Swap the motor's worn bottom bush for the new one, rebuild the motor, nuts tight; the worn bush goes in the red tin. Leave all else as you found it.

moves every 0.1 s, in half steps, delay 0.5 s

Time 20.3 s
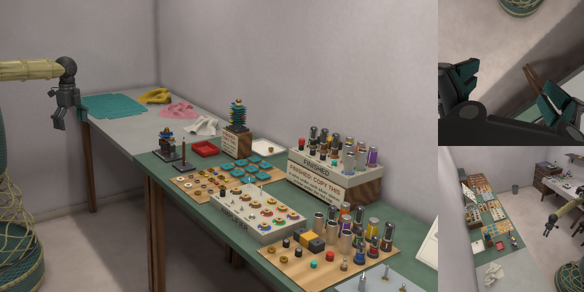C522 R356654689500600500547500588112e268591608

hold
R500498500
R500492500e500492500
R500482500e500482500
R501474502e500474500
R499468502e500468500
R500462500e500462500
R500454500e498458501
R500450500e498458501
R499452502e500458500
R501456502e500456500
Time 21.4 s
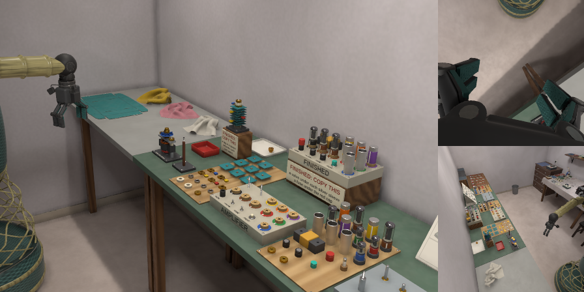C522 R356651689500600500547500588112e268587608

R500460500e500458500
R500460500e500460500
R500462500e500460500
R501460502e500460500
R501460502e500460500
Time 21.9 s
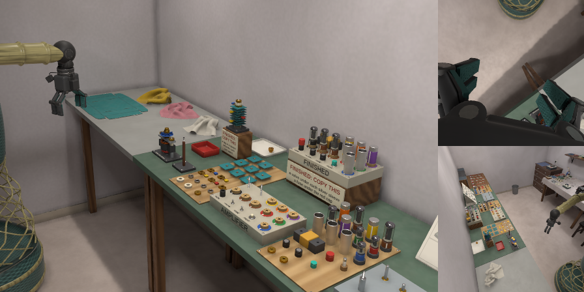C522 R356638689500600500547500588112e267576608

R500458500e500460500
R500460500e500460500
R498462501e500460500
R498460501e500460500
R500458500e500460500
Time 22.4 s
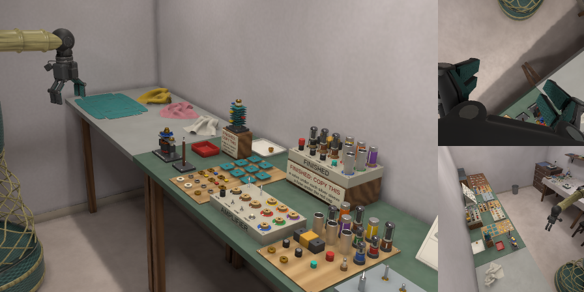C522 R356627689500600500547500588112e267565608

R501460502e500460500
R501464502e502460499
R500458500e500458500
R500456500e500458500
R500458500e500458500
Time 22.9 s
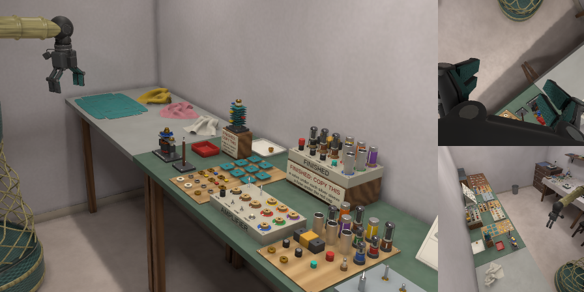C522 R356616689500600500547500588112e267554608

R501460502e500458500
R501460502e500460500
R500460500e500462500
R500460500e500462500
R500462500e500460500
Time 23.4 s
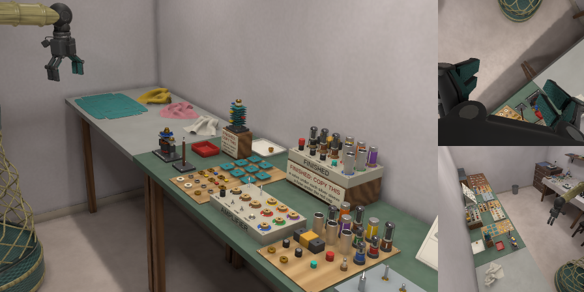C522 R356605689500600500547500588112e267542608

R499460502e500460500
R499460502e500460500
R500460500e500460500
R500462500e500460500
R500468500e501464498
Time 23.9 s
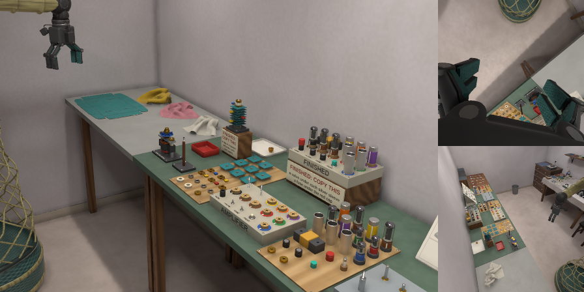C522 R356595689500600500547500588112e267531608

R500476500e501470498
R500484500e502480499
hold
hold
hold
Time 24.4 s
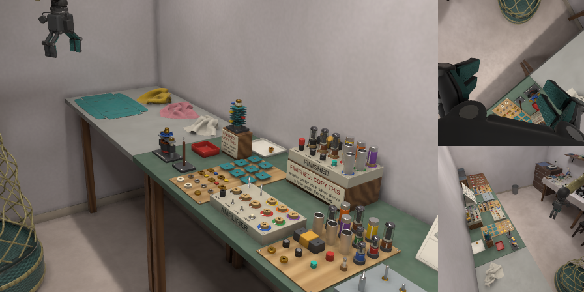C522 R356583689500600500547500588112e267520608

hold
hold
R492500494
R481502482500502500500
R466506463
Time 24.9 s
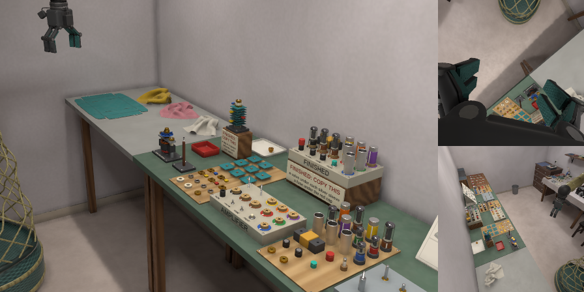C522 R356580689500600500547500588112e268516608

R450510449500504500500
R438514437500506500500
R432514431500506500500
R430514429501504502500
R430514429501504502500
R430516429500506500500
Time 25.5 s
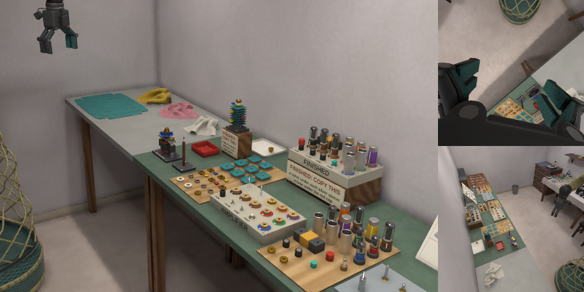C522 R354580687500600500548500588112e263516604

R430516427498506501500
R430514427499506502500
R432514429501506502500
R432516429501506502500
R430516429499506502500
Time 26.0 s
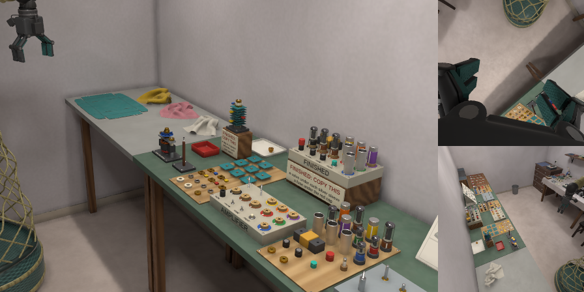C522 R334584666501600500552499585112e242521588

R430516429499506502500
R432514431
R438512436498504501500
R447512446498504501500
R461508461499504502500
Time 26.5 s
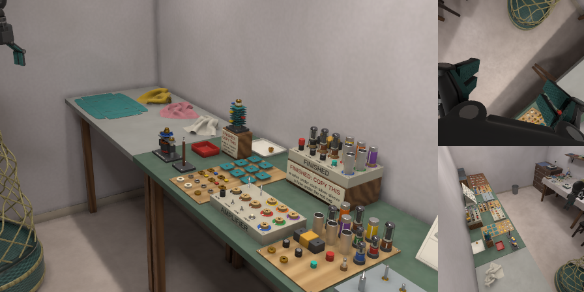C522 R315589646501600501557499582112e217530575

R479504476
R494500491
hold
R501500502500500500500
hold
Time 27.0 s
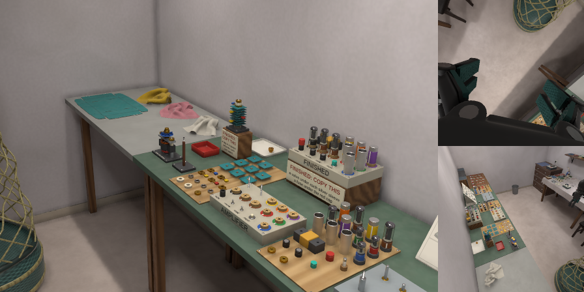C522 R297593627501600500560499580112e193543568

B500500499
B500500489
R501498502 B500500472
R496498499 B500500458
B500500456
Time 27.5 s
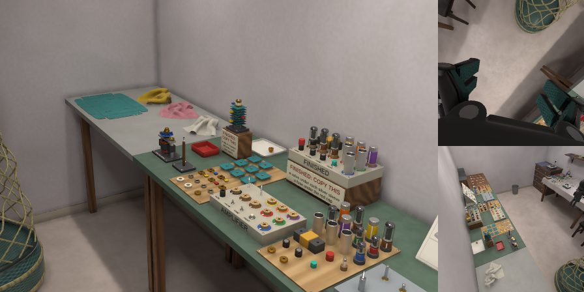C522 R294594624500600500561500579112e189545567

B500500465
B500500483
R507498504 B503500496
B510500501
B517500501
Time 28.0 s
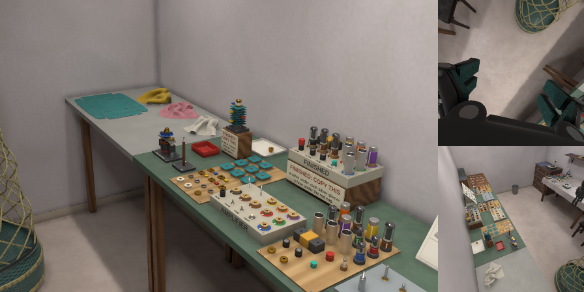C522 R285594618500600500567500574112e175545569

B524500500
R502502499 B531500500
B538500501
B544500501
B550500501
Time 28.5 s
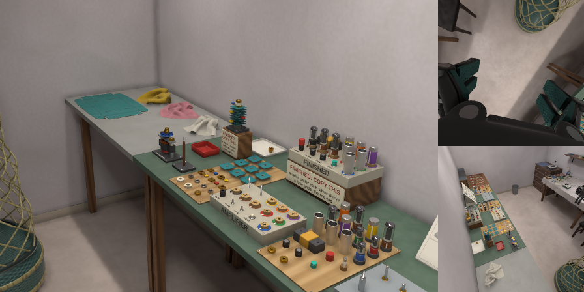C522 R278593613500600500572500570112e165545571

B556500501
B560500500
B563500500
B566500501
B569500501
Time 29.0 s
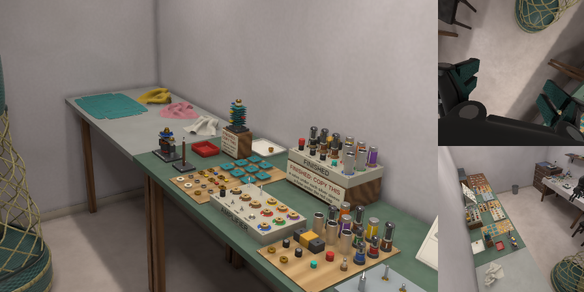C522 R293594602500600500571500570112e180545560

B571500501
B571500501
B571500501
B570500501
B569500501
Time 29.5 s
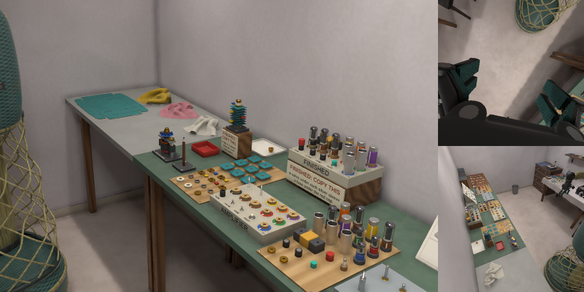C522 R320594582500600500571500570112e208545540

B566500501
B562500501
B559500501
B554500501
B549500500
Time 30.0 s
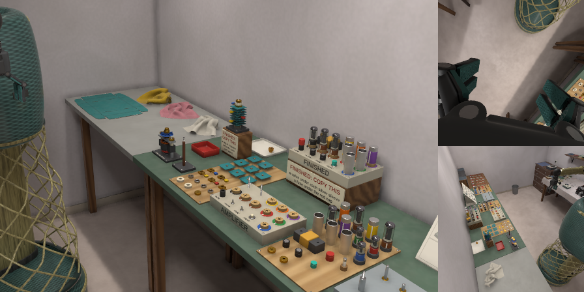C522 R352594560500600500571500570112e240545517

B543500500
B537500501
B530500501
B523500500
B516500500
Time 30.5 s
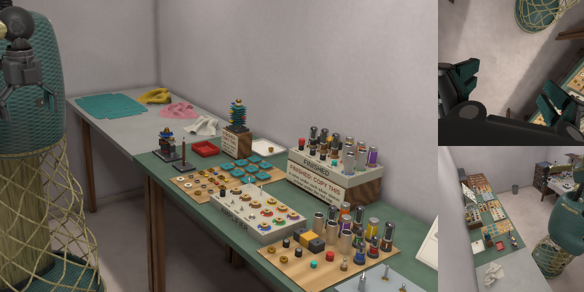C522 R380594540500600500571500571112e268545497

B509500500
B502500502
B500500507
B500500515
B499500524
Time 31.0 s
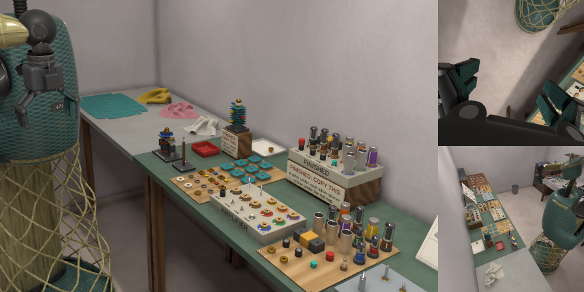C522 R395594530500600500571500571112e283545486

R506502500 B499500533
B500500540
B500500547
B500500554
B500500560
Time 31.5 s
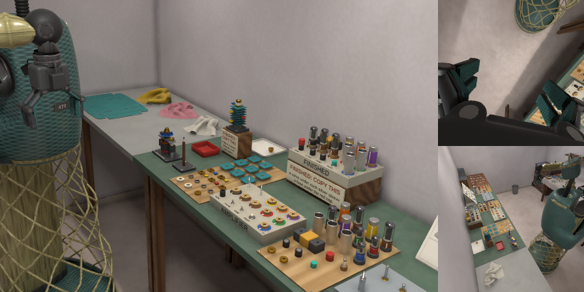C522 R399594529500600500570500572112e289545484

B500500565
R501498504 B500500570
B500500574
B500500578
R501500502 B500500580
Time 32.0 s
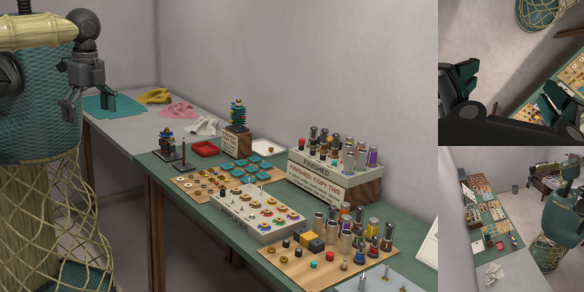C522 R421594543500600500556500583112e319545480

B500500581
B500500581
B500500581
B500500580
B500500577
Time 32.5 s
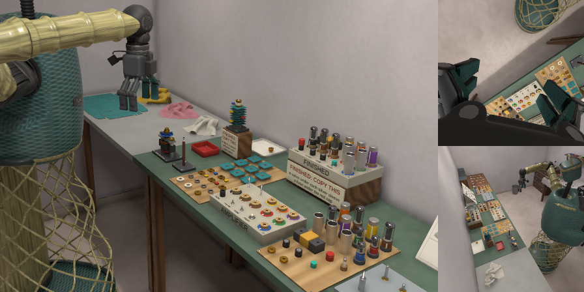C522 R449594573500600500532500595112e368545485

B500500575
B500500571
B500500566
B500500561
B500500555
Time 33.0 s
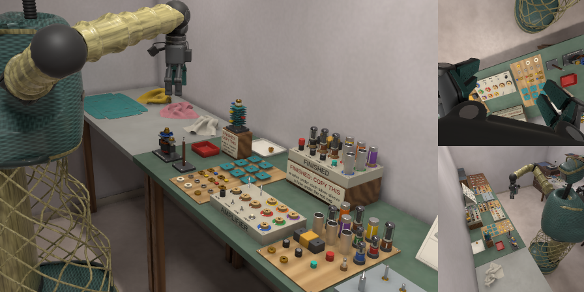C522 R470594615500600500502500600112e420545505

B500500549
B500500542
B500500534
R499500498 B500500526
B500500517
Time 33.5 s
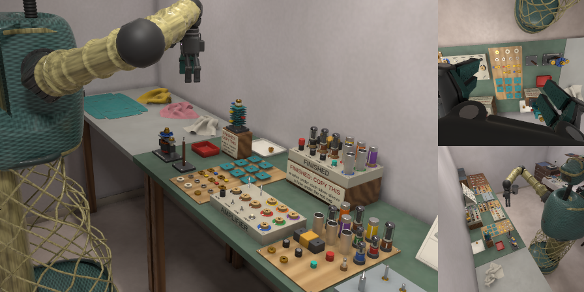C522 R477594654500600500475500597112e457545535

R499498496 B500500509
hold
hold
hold
R499500502
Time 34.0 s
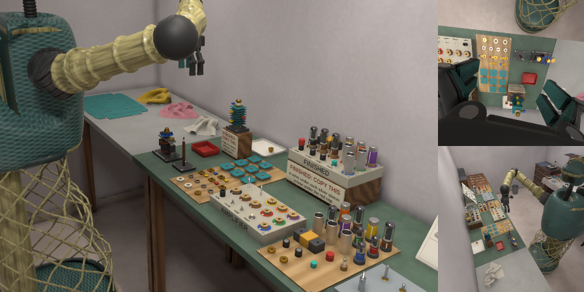C522 R477594676500600500461500592112e475545556

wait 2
R495508505500506500500
R489520515500514500500
R482536527500524500500
R475552540500536500500
R467566548500546500500
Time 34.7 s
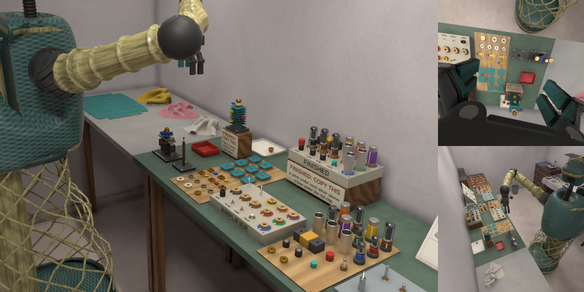C522 R476594678500600500460500591112e476545558

R464572553500550500500
R464574553500550500500
R464576553500552500500
R464576553502552499500
R462574553502552499500e527496580
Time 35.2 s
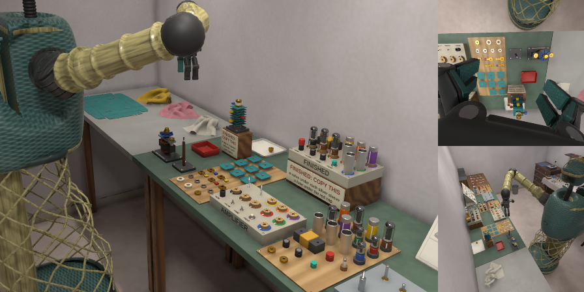C522 R473602683500600500477500597112e478543563

R462574553500552500500
R465576555501552502500
R465576555502552501500
R464574553502552499500
R467568548502548499500
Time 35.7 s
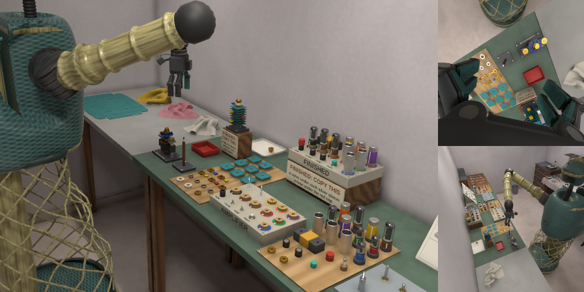C522 R463623698500600499526500597112e485538583

R472560542502540499500
R479542532502528499500
R488524518500518500500
R494510508
hold
